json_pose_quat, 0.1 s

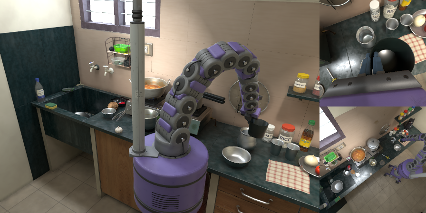R 397 -436 274, 47 -27 -84, -50 -86 0, 10. Base. Camera -891 -70 933, 90 12 -43, 14 -99 2
{"arm": {"position": [0.397, -0.436, 0.274], "rotation": [0.073, 0.927, -0.250, 0.271], "gripper": 0.010}, "base": [0.000, 0.000, 0.000]}

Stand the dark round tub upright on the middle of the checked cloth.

{"arm": {"position": [0.397, -0.435, 0.275], "gripper": 0.000}, "base": [-0.008, -0.034, 0.014]}
